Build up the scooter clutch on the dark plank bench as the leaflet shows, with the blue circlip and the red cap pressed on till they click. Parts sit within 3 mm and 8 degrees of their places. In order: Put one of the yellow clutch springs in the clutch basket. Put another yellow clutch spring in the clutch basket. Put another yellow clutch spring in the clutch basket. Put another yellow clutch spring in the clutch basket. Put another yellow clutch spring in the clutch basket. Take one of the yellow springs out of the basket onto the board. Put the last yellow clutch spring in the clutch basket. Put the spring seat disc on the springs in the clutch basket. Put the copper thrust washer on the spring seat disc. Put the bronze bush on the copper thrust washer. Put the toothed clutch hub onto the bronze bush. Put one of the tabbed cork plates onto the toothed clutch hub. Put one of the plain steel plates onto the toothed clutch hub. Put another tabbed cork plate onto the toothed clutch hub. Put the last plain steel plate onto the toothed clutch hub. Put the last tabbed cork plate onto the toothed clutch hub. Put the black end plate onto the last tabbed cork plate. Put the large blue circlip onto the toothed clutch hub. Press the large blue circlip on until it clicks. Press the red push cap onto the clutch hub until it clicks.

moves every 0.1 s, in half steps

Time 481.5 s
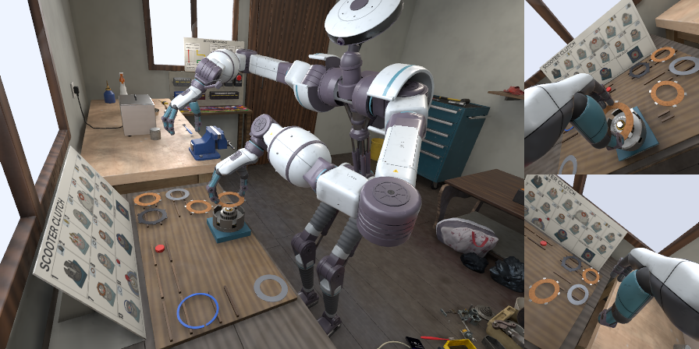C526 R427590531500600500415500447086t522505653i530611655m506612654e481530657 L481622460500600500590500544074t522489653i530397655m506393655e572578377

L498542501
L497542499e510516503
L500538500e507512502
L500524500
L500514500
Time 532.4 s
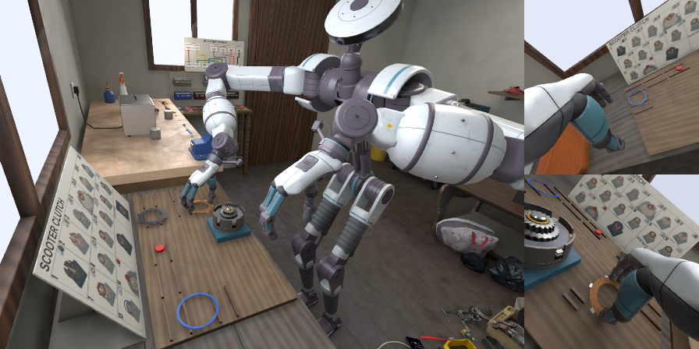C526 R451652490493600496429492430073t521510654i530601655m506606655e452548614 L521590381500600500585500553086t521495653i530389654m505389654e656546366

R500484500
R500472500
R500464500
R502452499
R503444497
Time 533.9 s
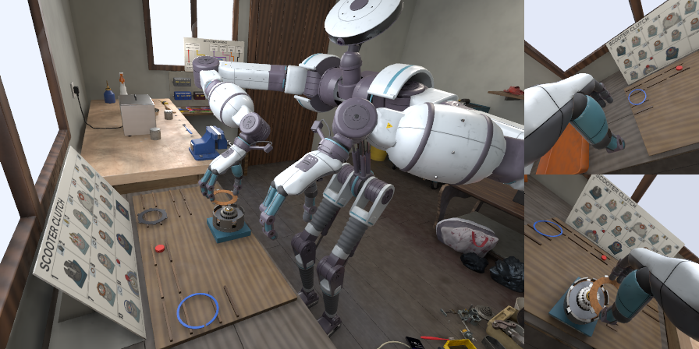C526 R478623462498600499412498452073t522510653i530602655m506606655e443539575 L521590381500600500585500553086t521495653i530389654m505389654e656546366

R543482454503512497500e500492415
R527488470501508497500e502494444
R514494486
hold
hold
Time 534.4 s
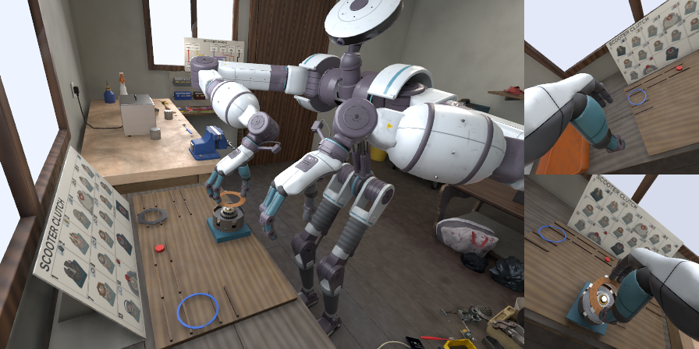C526 R483621457500600500410500456073t522510653i530602655m506606655e443538562 L521590381500600500585500553086t521495653i530389654m505389654e656546366

hold
hold
hold
hold
hold
R496514500
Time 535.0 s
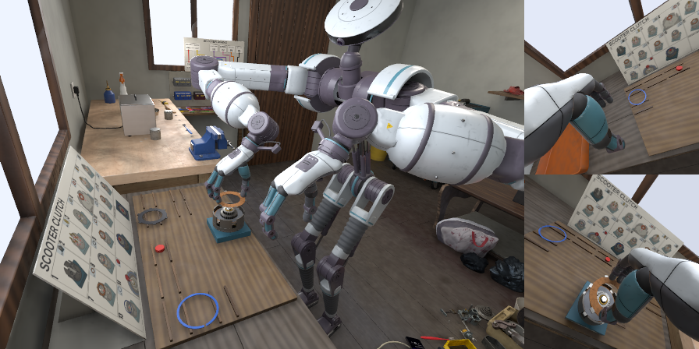C526 R483621457500600500410500456073t522510653i530602655m506606655e443538562 L521590381500600500585500553086t521495653i530389654m505389654e656546366

R493528498
R493542498
R495544498
R497538499
R498524501
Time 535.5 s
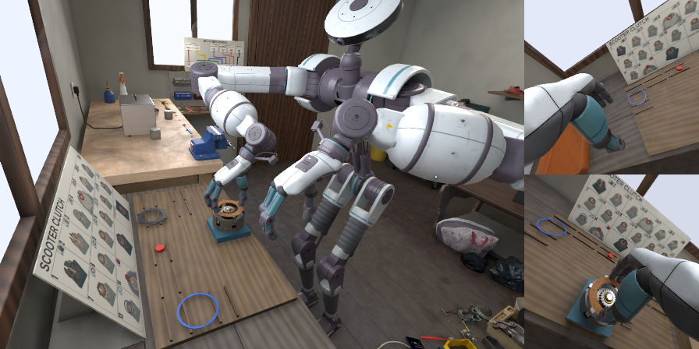C526 R482631457500600500410500456073t522510653i530602655m506606655e443543561 L521590381500600500585500553086t521495653i530389654m505389654e656546366

R501512502
hold
hold
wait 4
R500502500500498500500
R500504500
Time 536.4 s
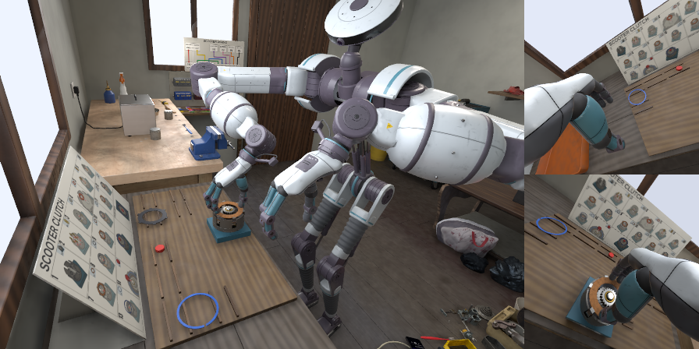C526 R482632457500600500410500456073t522510653i530602655m506606655e443544562 L521590381500600500585500553086t521495653i530389654m505389654e656546366

R498506501
R498508501
R500512500
R500512500
R500500500
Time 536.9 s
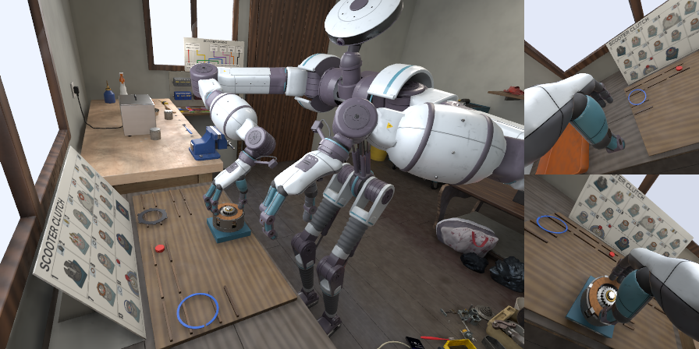C526 R482634457499600500410499455073t522510653i530601655m506606655e444545562 L521590381500600500585500553086t521495653i530389654m505389654e656546366

hold
hold
hold
hold
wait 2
Rt500511499i500495499m500495499
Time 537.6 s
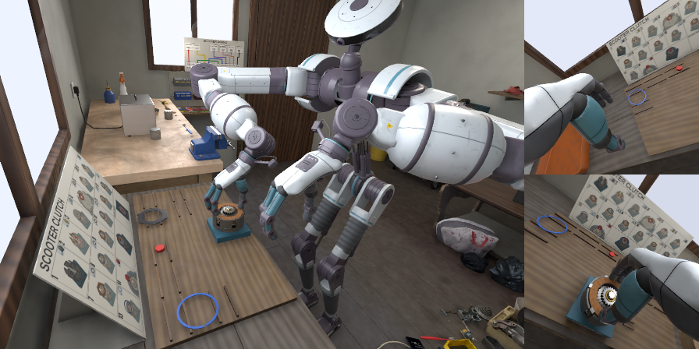C526 R482634457500600500411500455073t522510653i530602655m506606655e444545562 L521590381500600500585500553086t521495653i530389654m505389654e656546366

Rt500505500i500501500m500498500
Rt500499500i500505500m500501500
Rt500497500i500506500m500502500
Ri500507500
Ri500503500
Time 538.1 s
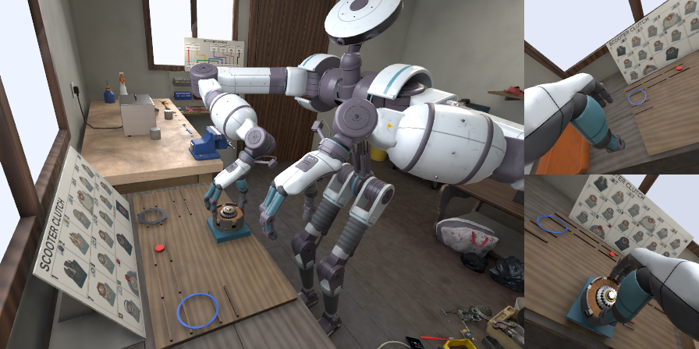C526 R482634457500600500411500455080t521508653i530608655m506608654e443545562 L521590381500600500585500553086t521495653i530389654m505389654e656546366

hold
hold
R498478501t500498500i500502500m500503500
R490458502t500497500m500504500
R457460505i500502500
R421480512m500501500
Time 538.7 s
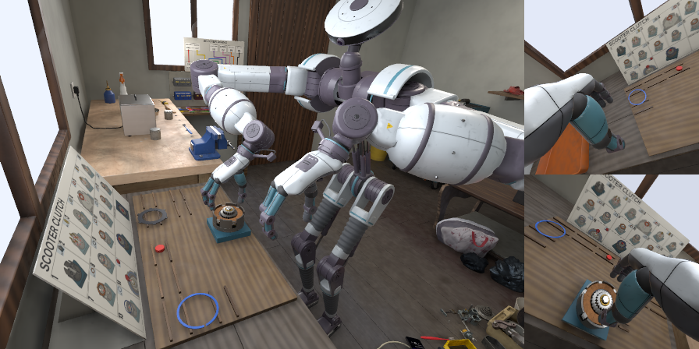C526 R478628457500600500411499455085t521505653i530610655m506612654e443541565 L521590381500600500585500553086t521495653i530389654m505389654e656546366

R396496518
R387502519
R387508519e504490561
R387506517e504490552
R389506516e504492545
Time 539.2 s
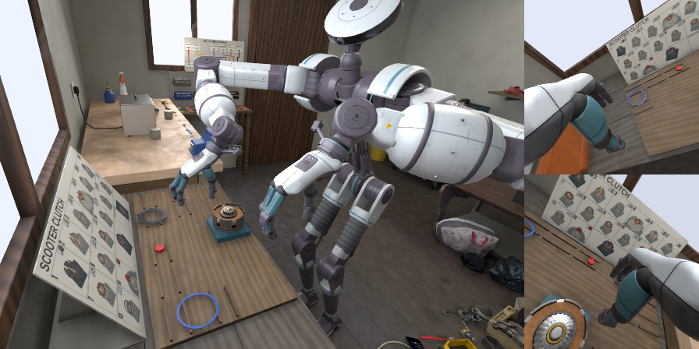C526 R454628461500600500411500455086t521505653i530611655m506612654e444538581 L521590381500600500585500553086t521495653i530389654m505389654e656546366

R387506519
R387506517
R389506516
R397508515499502503500
R408504515
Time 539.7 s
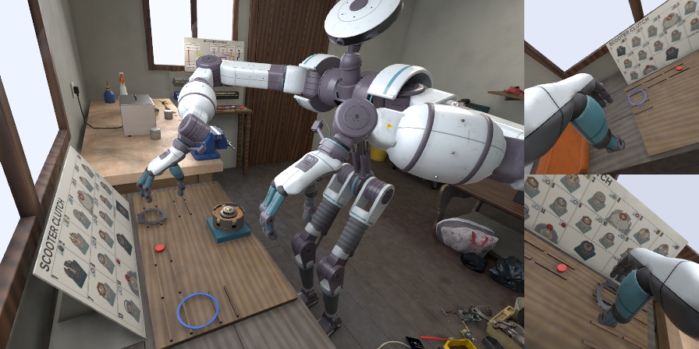C526 R422630465500600501410500456086t521505653i530611655m506612654e444538588 L521590381500600500585500553086t521495653i530389654m505389654e656546366

R431504511
R455502506498500501500e501496504
R480502503
R492498501
hold
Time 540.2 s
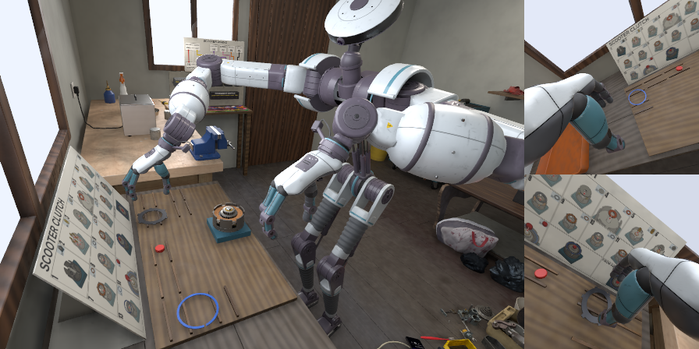C526 R412631467500600500410500456086t521505653i530611655m506612654e445538590 L521590381500600500585500553086t521495653i530389654m505389654e656545366

hold
hold
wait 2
R500516500
R501534502
R501554502
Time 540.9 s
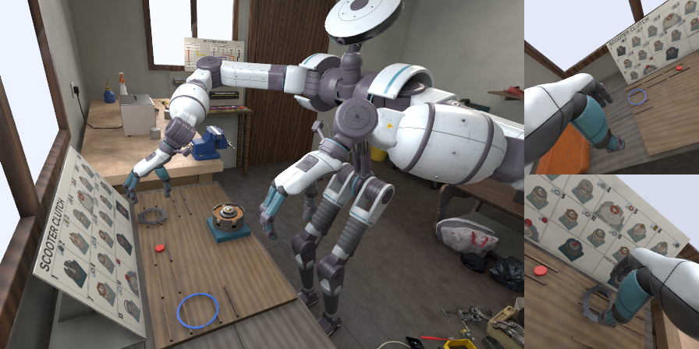C526 R412635467499600500410499456086t521505653i530611655m506612654e445540589 L521590381500600500585500553086t521495653i530389654m505389654e656545366

R500562500
R500564500
R500558500
R499542503
R501530502
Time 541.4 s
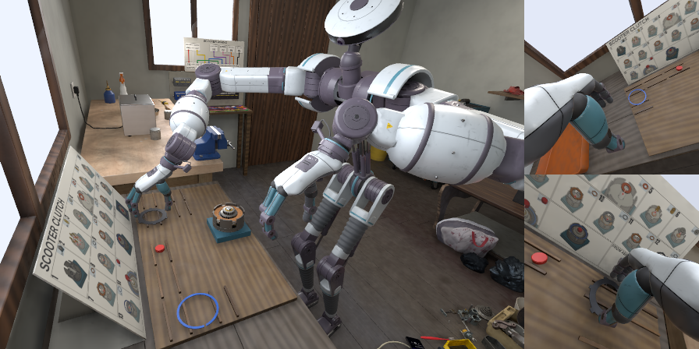C526 R412649467500600500410500456086t521505653i530611655m506612654e445548587 L521590381500600500585500553086t521495653i530389654m505389654e656545366

hold
R500506500
hold
hold
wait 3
R500502500e499494496
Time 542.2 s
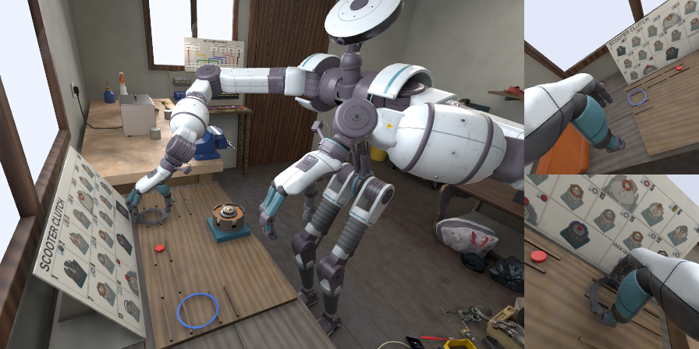C526 R412650467499600500410499456086t521505653i530611655m506612654e445549586 L521590381500600500585500553086t521495653i530389654m505389654e656545366

R500506500
R500510500
R500512500
R500512500
R500512500
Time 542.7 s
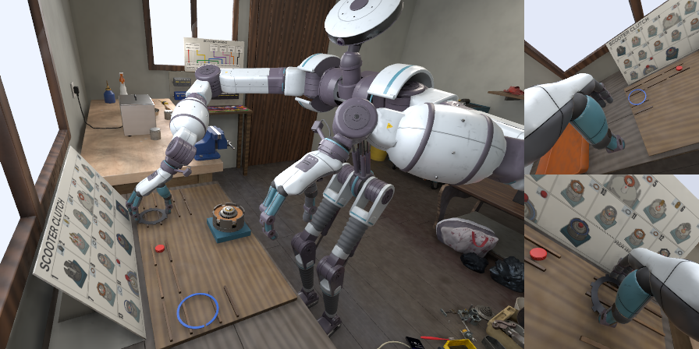C526 R412652467499600500410499456086t521505653i530611655m506612654e445549586 L521590381500600500585500553086t521495653i530389654m505389654e656546366

R500500500
hold
Ri499500500
hold
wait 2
Rt500501500m500499500
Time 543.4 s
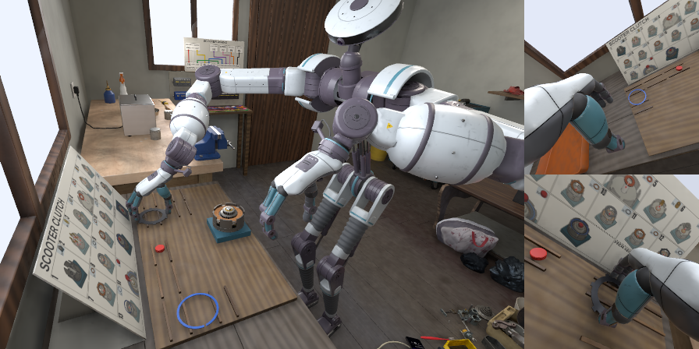C526 R412652467499600500410499456087t521504653i529611655m506612654e445549586 L521590381500600500585500553086t521495653i530389654m505389654e656546366

Rt500505500i500497500m500496500
Rt500508500i500493500m500492500
R500502500t500505500i500490500m500490500
Rt500505500i500496500m499500500
Rt500505500i500496500m500503500
Rt500504500i500499500m500498500
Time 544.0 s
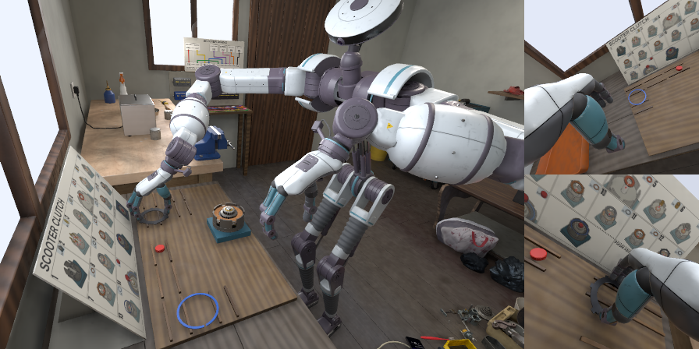C526 R412652467499600500410499456075t521510653i529604655m505608655e445549586 L521590381500600500585500553086t521495653i530389654m505389654e656546366

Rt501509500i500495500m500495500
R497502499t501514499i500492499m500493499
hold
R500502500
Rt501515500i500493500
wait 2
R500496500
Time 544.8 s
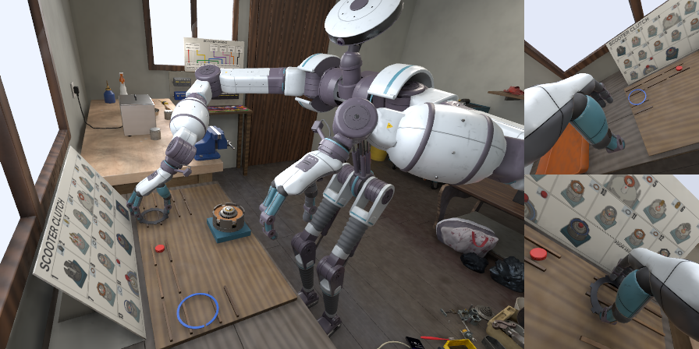C526 R412652467499600500410499456074t521511653i529602655m506607654e445549586 L521590381500600500585500553086t521495653i530389654m505389654e656546366

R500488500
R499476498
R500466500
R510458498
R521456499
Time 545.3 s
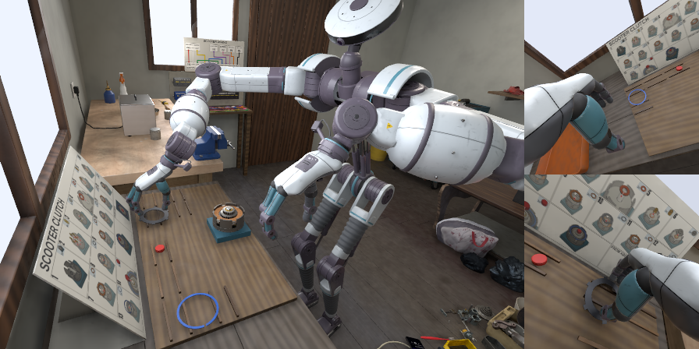C526 R412646467499600500410499456059t522520653i529597655m506602654e445546587 L521590381500600500585500553086t521495653i530389654m505389654e656546366

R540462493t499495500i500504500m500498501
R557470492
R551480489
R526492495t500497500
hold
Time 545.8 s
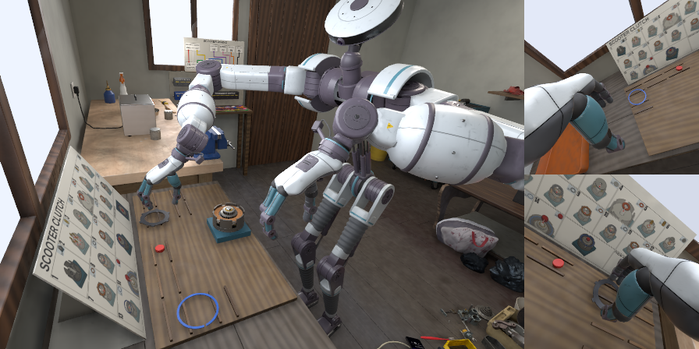C526 R423639466499600500410499456064t521516653i530601655m506601655e445544588 L521590381500600500585500553086t521495653i530389654m505389654e656546366

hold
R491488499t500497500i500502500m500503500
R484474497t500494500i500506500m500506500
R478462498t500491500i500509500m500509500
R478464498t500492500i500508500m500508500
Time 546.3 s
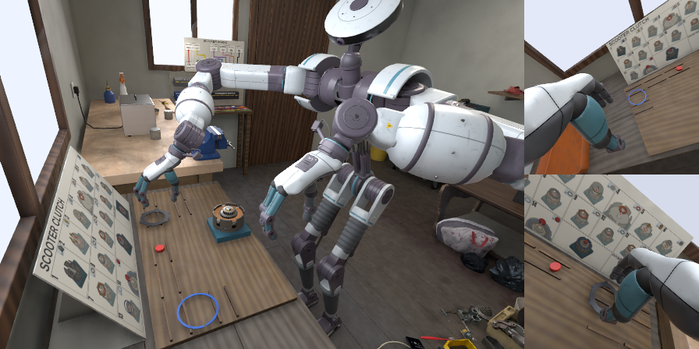C526 R420635465499600500410499456076t521510653i530607655m506606655e445542588 L521590381500600500585500553086t521495653i530389654m505389654e656546366

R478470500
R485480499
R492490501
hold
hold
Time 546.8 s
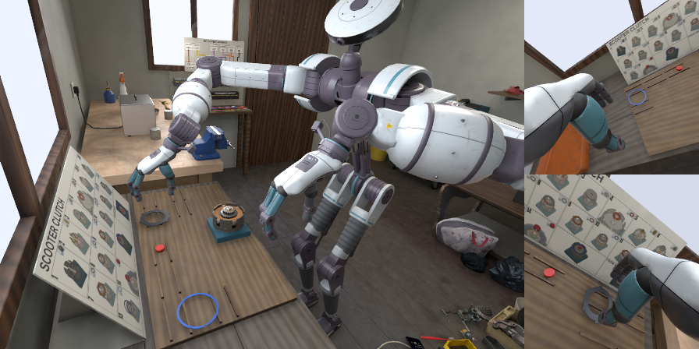C526 R417630465499600500410499456085t521505653i530611655m506611655e445539589 L521590381500600500585500553086t521495653i530389654m505389654e656546366

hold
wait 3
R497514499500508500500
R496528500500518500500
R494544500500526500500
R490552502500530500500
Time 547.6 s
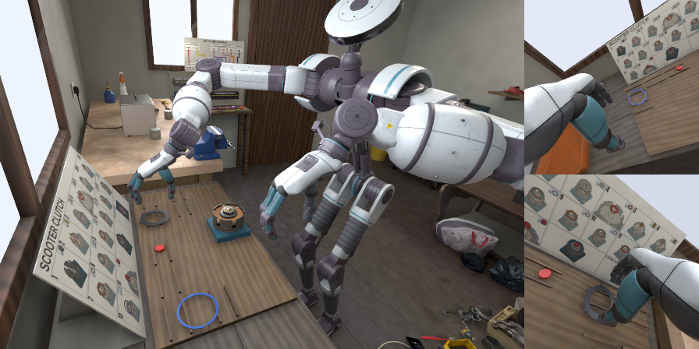C526 R416634465500600500407500463085t521505653i530611655m506611655e444542586 L521590381500600500585500553086t521495653i530389654m505389654e656546366

R490562502500526500500e497530465
R494566500500518500500
R496554500501510502500
R501542502
R500520500
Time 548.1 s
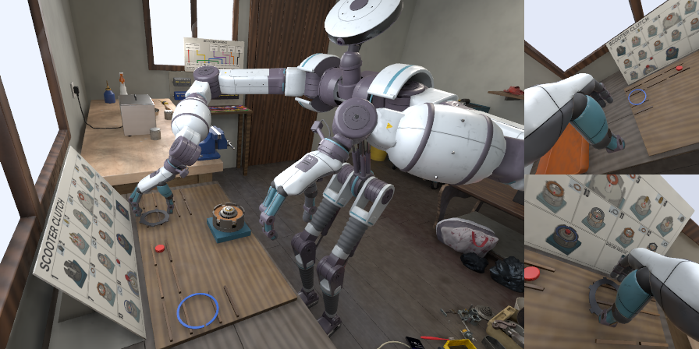C526 R414649465500600500402500480085t521505653i530611655m506611655e444550579 L521590381500600500585500553086t521495653i530389654m505389654e656546366

hold
hold
hold
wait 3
R500504500
R500508500
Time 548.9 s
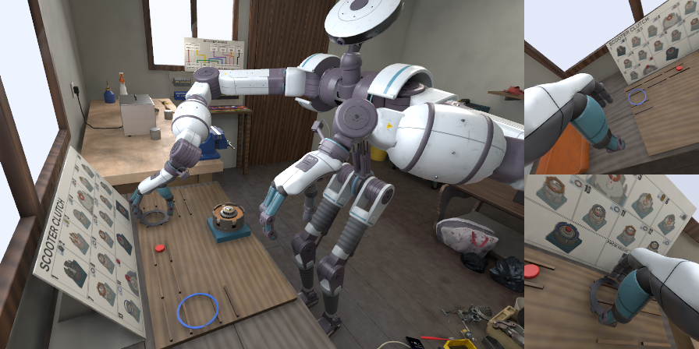C526 R415650465499600500402499479085t521505653i530611655m506611655e444550579 L521590381500600500585500553086t521495653i530389654m505389654e656546366

R500512500
R500512500
R500512500
R500512500
R500500500
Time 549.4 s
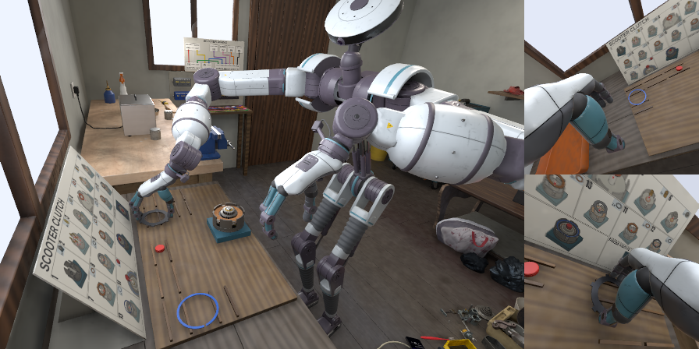C526 R414652465499600500402499479086t521505653i530611655m506611655e444552579 L521590381500600500585500553086t521495653i530389654m505389654e656545366

hold
hold
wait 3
Rt500502500i500498500m500498500
Rt500506500i500495500m500495500
Ri500491500m500491500
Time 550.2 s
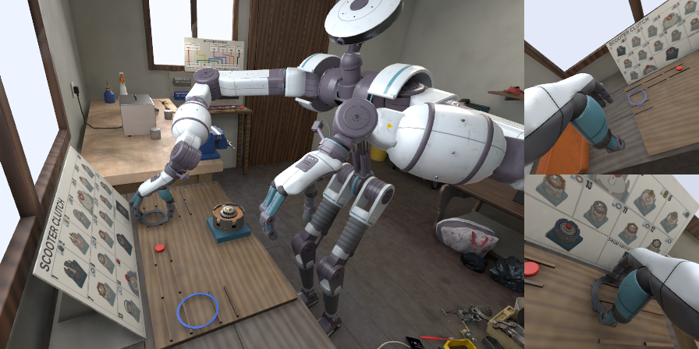C526 R414652465499600500402499479083t521506653i530609655m506610655e444552579 L521590381500600500585500553086t521495653i530389654m505389654e656546366

R500502500i500495500m500495500
Rt500504500i500495500m500501500
Rt500504500i500497500
Rt500504500
R500502500t500505500i500499500
Ri500497500m500497500
Rt501510500i500493500m500495500
Rt501515499i500490499m500494499
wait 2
R500494500
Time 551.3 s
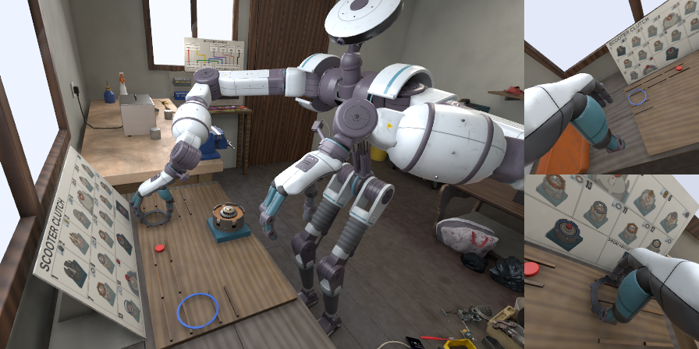C526 R415652465499600500402499479074t521511653i530603654m505607654e444552579 L521590381500600500585500553086t521495653i530389654m505389654e656546366

R500484500
R500468500
R504460500
R518454497500498500500
R535456496
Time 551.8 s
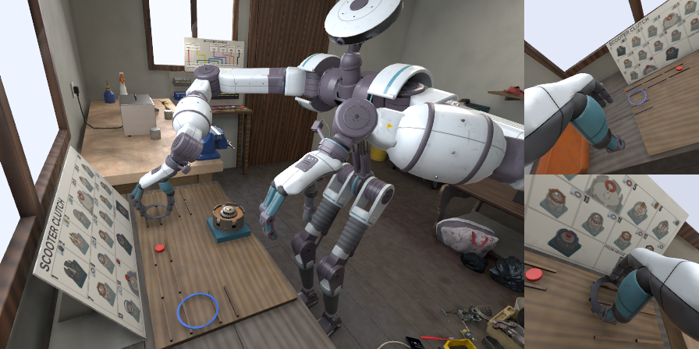C526 R416645465499600500402499479074t521511653i530603654m505607654e444548581 L521590381500600500585500553086t521495653i530389654m505389654e656546366

R557462492500494500500
R573468490502492499500
R589472488501490497500
R597468485501490497500e498482488
R603468485502488499500e497482482
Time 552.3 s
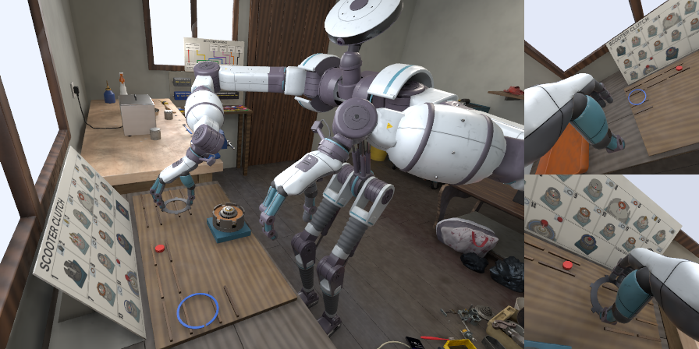C526 R437635463500600500404499472074t521511653i530603654m505607654e444545581 L521590381500600500585500553086t521495653i530389654m505389654e656546366

R607466483500488500500e498486477
R610468485499490498500e498488473
R608468487501490497500
R608468485502488499500
R608468485502488499500
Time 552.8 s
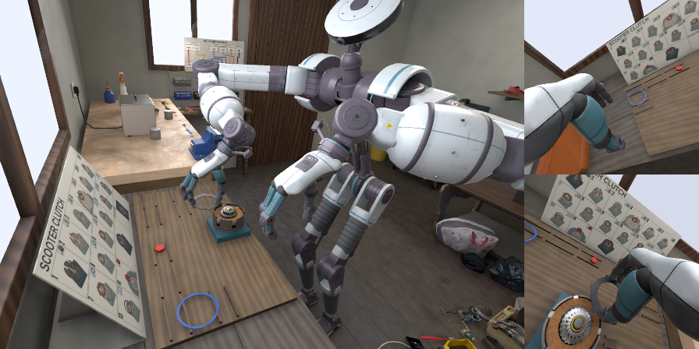C526 R465627459499600499407499462074t521511653i530603654m505607654e443541574 L521590381500600500585500553086t521495653i530389654m505389654e656545366

R601470485502490499500
R589472488501490497500
R567480490501492497500
R545486494
R520494497502498499500
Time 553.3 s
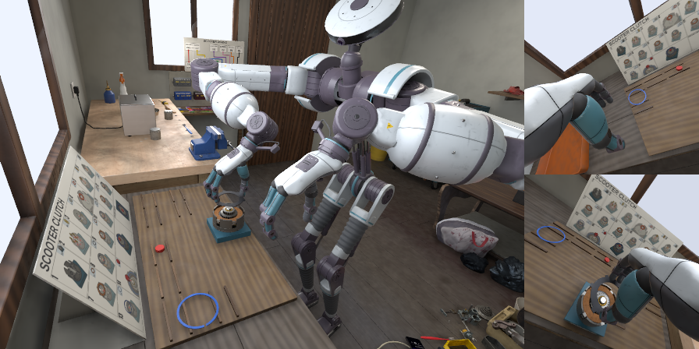C526 R483621457500600499410500457074t521511653i530603654m505607654e443540563 L521590381500600500585500553086t521495653i530389654m505389654e656545366

hold
R500500500
hold
hold
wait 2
R499514498
